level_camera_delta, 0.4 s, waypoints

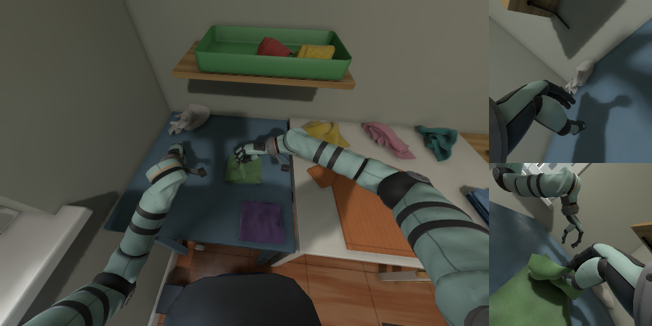R -9 483 360, -51 86 2, -86 -51 3, 0, tips 13 36 103, 18 46 105, 3 45 103. L -214 465 357, -10 93 35, 29 37 -88, 34, tips 12 -16 104, 18 -63 106, 3 -63 105. Base. Head -3 41. Camera 1278, 1 81 59, 100 -1 0

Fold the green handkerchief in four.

R519516500500500502500t503516493i498486494m500496498 L500500500500500500501t500500500i500500500m500500500 B500500500
